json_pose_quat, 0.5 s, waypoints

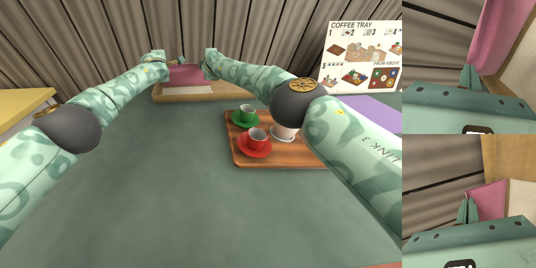R 940 -102 118, 96 0 -29, -29 0 -96, 2. L 936 92 119, 96 -1 -28, -28 -2 -96, 2. Base. Head -6 46. Camera 273 -8 341, 69 -7 -72, -10 -100 0
{"right": {"position": [0.940, -0.102, 0.118], "rotation": [0.422, -0.569, 0.565, -0.422], "gripper": 0.002}, "left": {"position": [0.936, 0.092, 0.119], "rotation": [0.416, -0.569, 0.563, -0.431], "gripper": 0.002}, "base": [0.000, 0.000, 0.000], "head": [-0.099, 0.801]}

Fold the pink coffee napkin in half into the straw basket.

{"right": {"position": [0.903, -0.102, 0.099], "rotation": [0.364, -0.608, 0.605, -0.364], "gripper": 0.003}, "left": {"position": [0.901, 0.093, 0.102], "rotation": [0.362, -0.605, 0.601, -0.376], "gripper": 0.003}, "head": [-0.098, 0.801]}
